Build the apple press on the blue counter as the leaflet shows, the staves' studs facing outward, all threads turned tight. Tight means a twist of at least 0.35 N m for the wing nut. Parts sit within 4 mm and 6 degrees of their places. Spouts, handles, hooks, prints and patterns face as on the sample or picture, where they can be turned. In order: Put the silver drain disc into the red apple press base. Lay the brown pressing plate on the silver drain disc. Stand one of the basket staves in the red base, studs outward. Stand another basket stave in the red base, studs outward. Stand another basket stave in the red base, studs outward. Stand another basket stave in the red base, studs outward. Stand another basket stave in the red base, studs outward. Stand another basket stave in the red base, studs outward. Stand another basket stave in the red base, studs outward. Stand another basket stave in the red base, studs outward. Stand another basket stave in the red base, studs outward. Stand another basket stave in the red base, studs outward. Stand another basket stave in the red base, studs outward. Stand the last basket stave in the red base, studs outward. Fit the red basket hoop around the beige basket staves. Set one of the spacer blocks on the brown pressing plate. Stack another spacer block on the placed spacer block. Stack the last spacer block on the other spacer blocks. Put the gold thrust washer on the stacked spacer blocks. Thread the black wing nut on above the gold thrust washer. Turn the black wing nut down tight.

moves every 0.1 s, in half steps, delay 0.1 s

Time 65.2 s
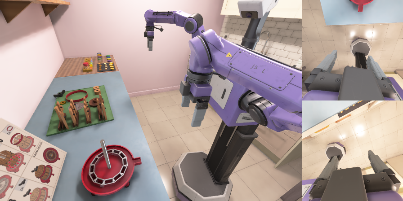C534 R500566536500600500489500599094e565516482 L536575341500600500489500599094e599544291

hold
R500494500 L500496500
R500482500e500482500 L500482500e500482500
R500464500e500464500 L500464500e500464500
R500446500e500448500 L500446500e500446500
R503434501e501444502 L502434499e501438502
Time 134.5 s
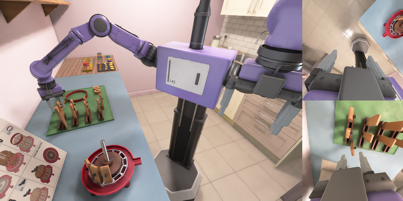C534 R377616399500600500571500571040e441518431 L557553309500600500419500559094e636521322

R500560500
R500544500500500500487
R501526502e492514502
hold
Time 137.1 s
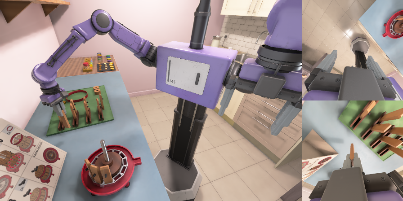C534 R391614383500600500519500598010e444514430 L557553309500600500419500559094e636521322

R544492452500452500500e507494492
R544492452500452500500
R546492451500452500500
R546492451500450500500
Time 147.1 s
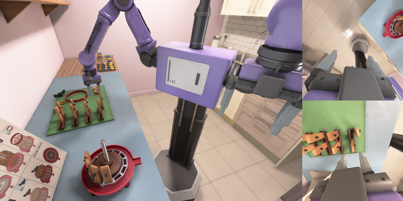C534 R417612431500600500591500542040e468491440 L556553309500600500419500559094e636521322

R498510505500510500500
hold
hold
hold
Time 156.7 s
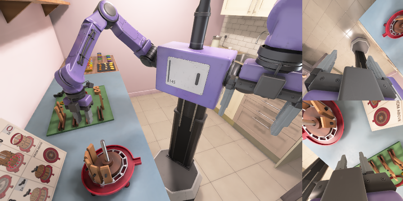C534 R426607369500600500400500502040e448507439 L557553309500600500419500559094e636521322

R440504621500476500500
R442504620501476502500
R442504620501474502500e493526610
R443504622503474501500e498532607
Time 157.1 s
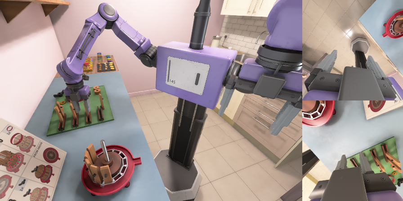C534 R417607389500600499401500488040e446509457 L556553309500600500419500559094e636521322

R444506621502474499500e518500568
R442506620502474499500e542458513
R440508621503476501500e550436474
R440510614501476502500e540448468
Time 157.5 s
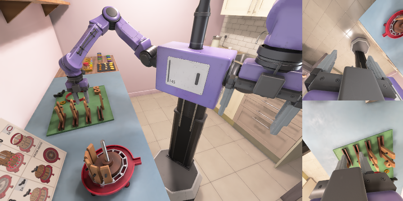C534 R409608406501600499403501475040e448510466 L556553309500600500419500559094e636521322

R455522592501480502500e518476474
R468532566501484502500e501494481
R482528538503490501500e494502485
R491518517e495502491
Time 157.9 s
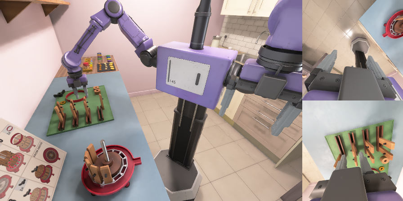C534 R400612423500600499407500463040e452504461 L557553309500600500419500559094e636521322

Re498500497
hold
hold
hold
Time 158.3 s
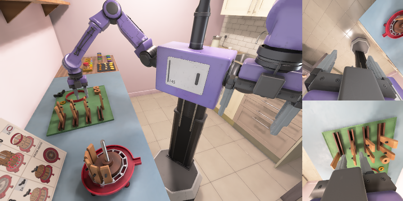C534 R400613424500600500408500461040e452504461 L557553309500600500419500559094e636521322

R498522501e491504484
R498546501498500501500e482512471
R498566501e472522467
R499570498498498501500
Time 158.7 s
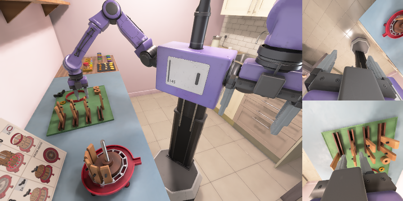C534 R399618425500600500408500461040e449505458 L556553309500600500419500559094e636521322

R500558500
R500544500500500500487
R501526502
hold
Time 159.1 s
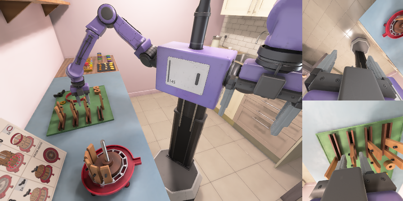C534 R399627425500600500408500461027e445509455 L556553309500600500419500559094e636521322

R502504499
hold
R500500500500500500473
hold
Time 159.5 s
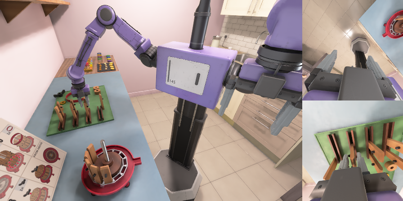C534 R399628424500600500408500461013e445510455 L557553309500600500419500559094e636521322

hold
hold
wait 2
R500472500
R505444497500502500500
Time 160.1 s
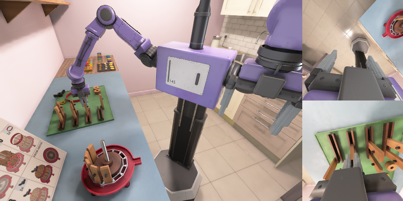C534 R399628424500600500408500461010e445509455 L556553309500600500419500559094e636521322

R527422478500510500500
R553420456500520500500
R582438433500528500500
R596458418502532499500
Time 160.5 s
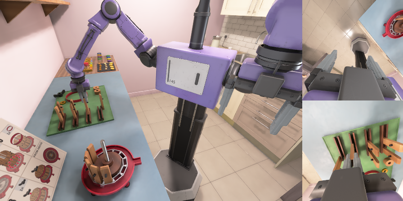C534 R406615419499600500405499470010e454500453 L556553309500600500419500559094e636521322

R606474411501534497500
R606480408499534498500
R607482410499534498500
R607480410499534498500
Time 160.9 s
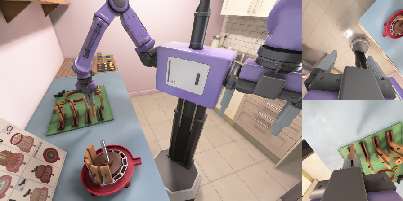C534 R421612406500600500401500486010e462494444 L556553309500600500419500559094e636521322

R609480409499534498500
R608480407499534498500
R608482407499534498500
R606482408499534498500
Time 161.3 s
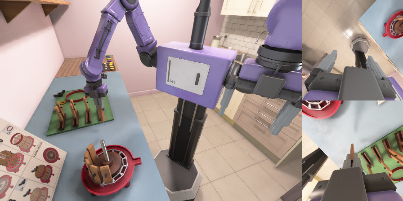C534 R439608391500600500400499506010e473490433 L557553309500600500419500559094e636521322

R604482404499534498500
R600480400497534499500
R593480392497534499500
R585480386499534498500
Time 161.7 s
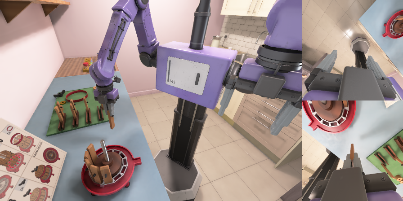C534 R457605373499600500404499527010e488489422 L556553309500600500419500559094e636521322

R574480378499534498500e540520441
R562480371499534498500e511526443
R545482364499534498500e490534441
R530482361497534499500e474542437
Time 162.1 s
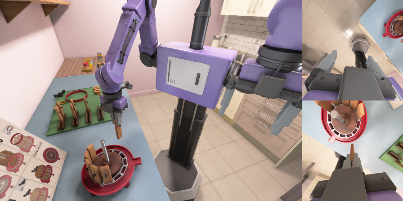C534 R468602353500600501411499546010e493493412 L557553309500600500419500559094e636521322

R514488359497534499500e467554429
R507496358497534499500e464564424
R504522365497534499500e458580418
R501546380498532501500e455590420
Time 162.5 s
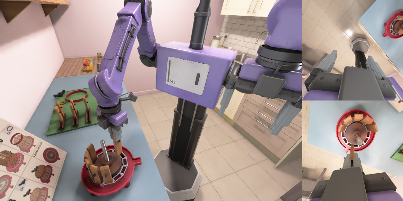C534 R470601330500600501421500562010e488502400 L557553309500600500419500559094e636521322

R500564415498526501500e464580436
R498566451498520501500
R498548480
hold
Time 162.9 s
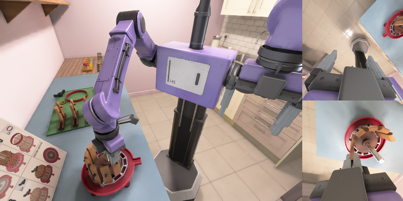C534 R471610319500600501430499571010e483512392 L556553308500600500419500559094e636521322

hold
hold
R498500501
hold
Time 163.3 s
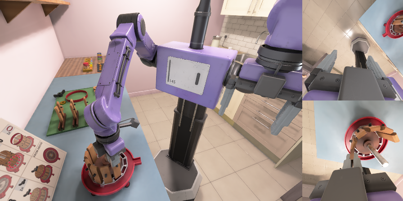C534 R471612319500600500431500572010e483514390 L557553309500600500419500559094e636521322

hold
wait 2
R498500501
R498500501
hold
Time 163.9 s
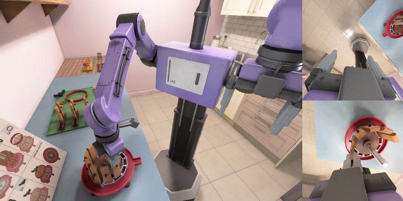C534 R470612319500600500430500572010e483514390 L557553309500600500419500559094e636521322

hold
R500504500499502498500
R500510500
R498518501
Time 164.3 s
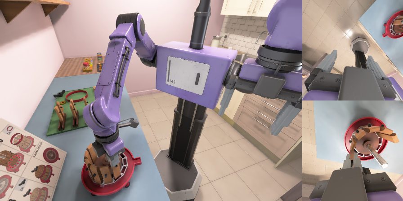C534 R470612319500600500431500572010e483515390 L557553309500600500419500559094e636521322

R498522501e491510496
R500526500e488514495
R501528502e486514496
R501526502e488514495
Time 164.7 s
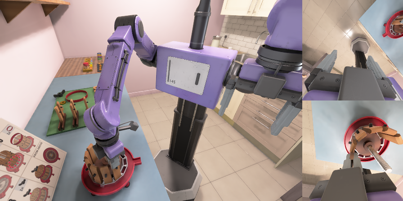C534 R470617319501600500431500572010e481517389 L557553309500600500419500559094e636521322

R500520500e494510497
R500512500e496506497
Re499504498
hold
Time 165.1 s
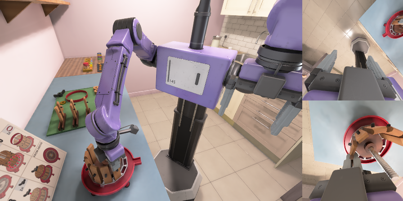C534 R470619319501600500431501572010e480518389 L557553309500600500419500559094e636521322

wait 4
R503502501
hold
hold
R500502500500500500500
hold
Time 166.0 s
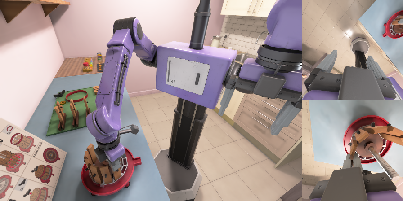C534 R470619319500600500431500572010e480518389 L557553309500600500419500559094e636521322

hold
R500502500500500500515
hold
R500500500
hold
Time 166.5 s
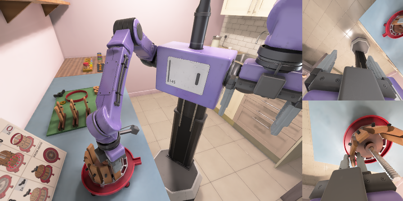C534 R470620319500600500431500572025e480518389 L556553309500600500419500559094e636521322

hold
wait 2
R500474500
R501444502500498500500
R497406504500492500500
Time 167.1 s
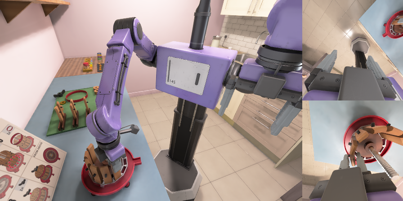C534 R470618319500600500431500572025e480518389 L556553309500600500419500559094e636521322

R492384511500482500500
R479376523500474500500
R464384541500470500515
R443408562502470499500
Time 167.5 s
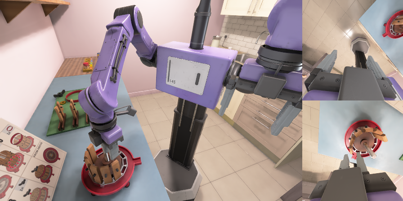C534 R468597322500600499423500563030e480507398 L557553309500600500419500559094e636521322

R426434581502470499500
R415466594502468499500e442464584
R410490601500468500500e437474584
R408510602500468500500e436486582
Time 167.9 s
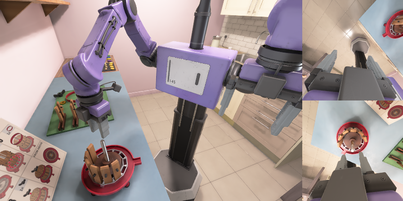C534 R455589336500600499413501549040e471500412 L557553309500600500419500559094e636521322

R408520602501470502500e439494578
R410526601503470501500e442500576
R412526600503468501500
R412526600502468499500
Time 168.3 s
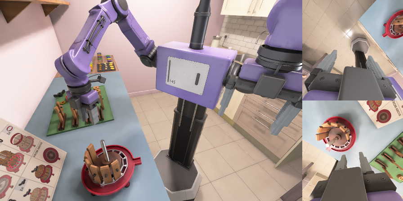C534 R440592353500600500405500532040e461499425 L556553309500600500419500559094e636521322

R409526599500468500500
R410526601500470500500
R409526599501470502500e452526582
R410526601503470501500
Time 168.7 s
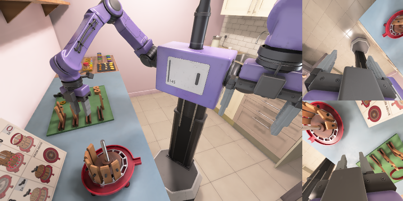C534 R427596367501600499401501517040e455501435 L556553309500600500419500559094e636521322

R409524599501470502500
R410526601501468502500
R411524599501468502500
R412526600501468502500e471546574
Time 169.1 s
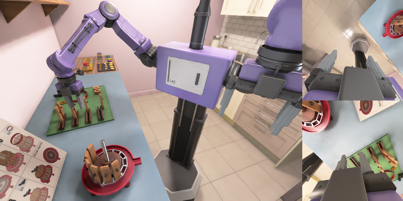C534 R410601386500600499400500496040e446508452 L556553309500600500419500559094e636521322

R409524599501470502500e472550573
R409526599500470500500e475554569
R409526599503470501500e478554563
R411530599503470501500
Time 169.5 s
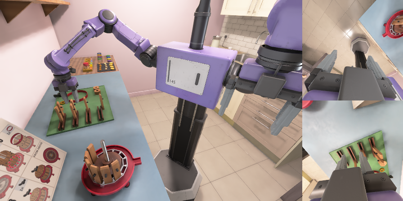C534 R397604400500600499402500481040e443514461 L556553309500600500419500559094e636521322

R416534596501470502500
R432540575501474502500
R452544553501480502500
R475534528
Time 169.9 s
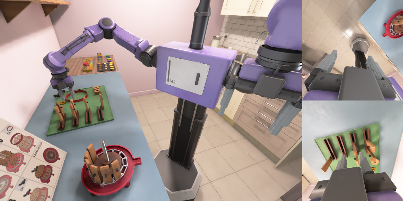C534 R384610415500600500406500465040e440524470 L556553309500600500419500559094e636521322

hold
R498504501500498500500
hold
hold
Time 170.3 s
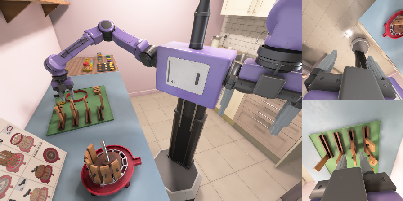C534 R382614417500600500408500461040e438527471 L557553309500600500419500559094e636521322

hold
R497522499
R497544499
R499566498e485532494
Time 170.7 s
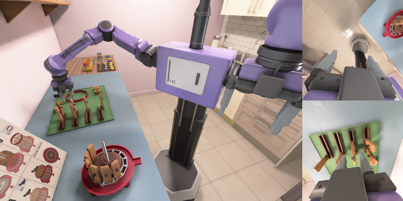C534 R382616417500600500408500461040e437528470 L557553309500600500419500559094e636521322

R500570500
R500560500
R498544501499500503487
R500524500
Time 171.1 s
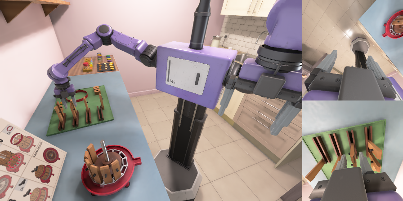C534 R382627417500600500408500461032e435533469 L556553309500600500419500559094e636521322

R500512500
hold
hold
hold
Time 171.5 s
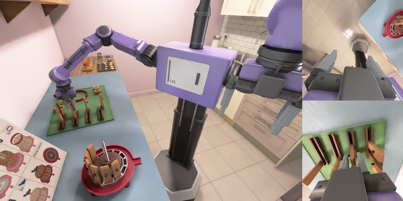C534 R382628417499600500408499461027e435533469 L556553309500600500419500559094e636521322

R500500500500500500473
hold
hold
hold
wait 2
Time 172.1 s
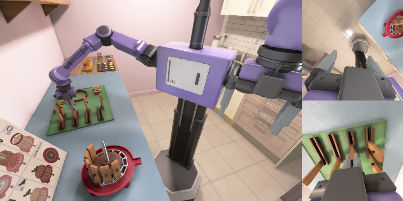C534 R382628417499600500408499461010e435533468 L556553309500600500419500559094e636521322

R500472500
R506446499
R532424484500506500500
R562426467500512500500e528444509
R593442450502516499500e529440498
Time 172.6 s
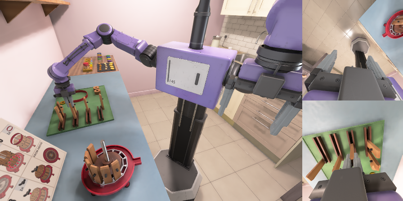C534 R382622417499600500408499462010e437530470 L556553309500600500419500559094e636521322

R611464440502520499500e525442488
R621480434501520497500
R623488433499520498500
R623490433499520498500
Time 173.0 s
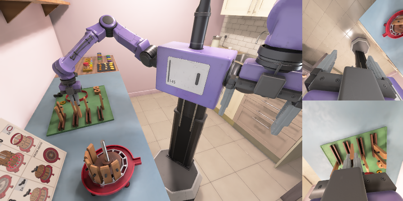C534 R399614408499600501404499471010e441520469 L557553309500600500419500559094e636521322

R625490432499520498500e525450454
R626490431499520498500e523454448
R626490431499518498500e526456444
R625488432499518498500e530454435
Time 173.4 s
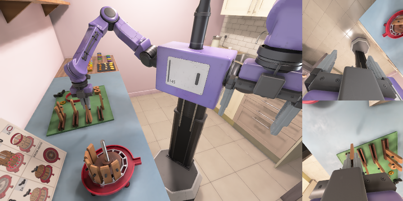C534 R422612395499600500401499484010e447508459 L557553309500600500419500559094e636521322

R625490432499518498500e533456428
R623490428499520498500e535460423
R621490425499520498500
R616490416499520498500
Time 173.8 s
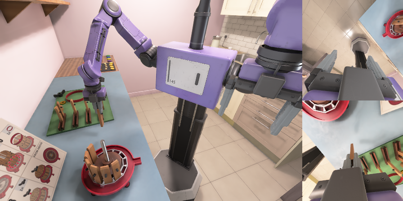C534 R439610386499600500400499493010e451503450 L556553309500600500419500559094e636521322

R609490409499520498500
R599488398499520498500
R592488391498520497500e539498402
R580490381498518497500e536510401
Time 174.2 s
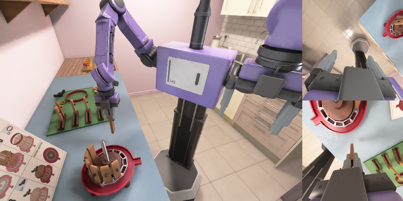C534 R457608372498600501400498505010e459498434 L557553309500600500419500559094e636521322

R567490375498518497500e534520401
R554492368499518498500e535528400
R544492363499520498500
R539498361497520499500
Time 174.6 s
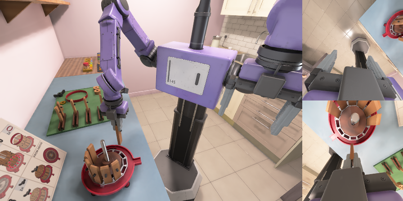C534 R469606349499600501401499517010e467501413 L556553309500600500419500559094e636521322

R535508367497518499500
R527526397497516499500
R518540435
R510536469497506499500
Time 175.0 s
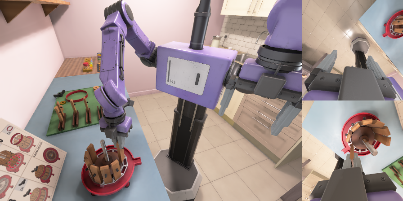C534 R474608329499600501404499527010e472510399 L557553309500600500419500559094e636521322

hold
hold
hold
hold
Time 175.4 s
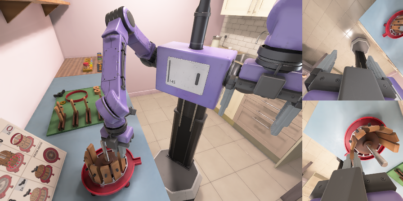C534 R475612327500600500404500528010e473511397 L556553309500600500419500559094e636521322

hold
hold
R497506499
R497512499501500497500
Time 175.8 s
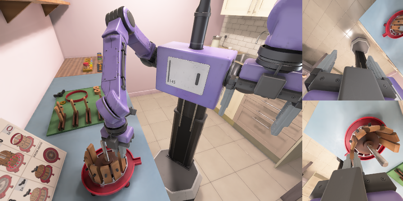C534 R475612327500600500404500528010e473511397 L557553309500600500419500559094e636521322

R497518499
R498522501
R500528500
R501530502
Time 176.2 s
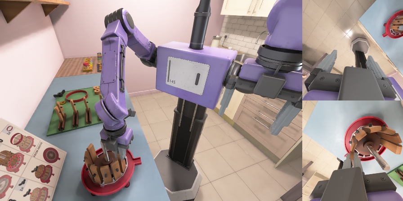C534 R475614327501600500404501528010e472513396 L556553309500600500419500559094e636521322

R500526500
R500520500
R500512500
hold
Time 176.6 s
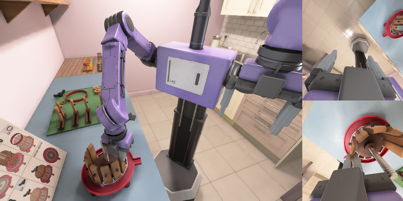C534 R475619327501600500404501528010e472515395 L556553309500600500419500559094e636521322

hold
R500502500500500500515
hold
hold
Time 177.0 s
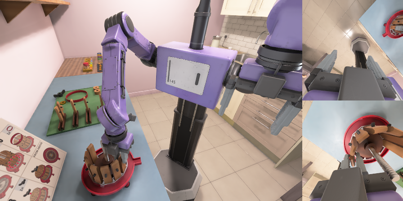C534 R475620327501600500404500528025e472515394 L557553309500600500419500559094e636521322

hold
hold
hold
hold
